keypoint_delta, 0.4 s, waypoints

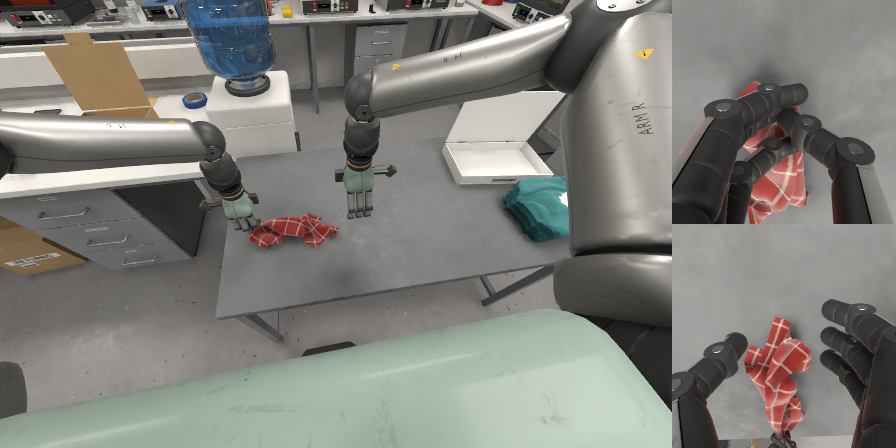R 56 501 421, 1 100 1, 16 0 -99, 59, tips 0 -39 145, 23 37 147, 0 37 147, -23 38 147. L -268 583 402, 0 100 0, -16 0 99, 0, tips 0 4 143, 23 8 141, 0 -12 147, -23 12 140. Base. Head -10 55. Camera 1428, 0 82 57, 100 0 0

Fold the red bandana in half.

R482503496498501504499501495t500500500i500500500m500500500r500500500 L477519495499499502499499502t500483489i500500500m500519493r500500499 B500499500
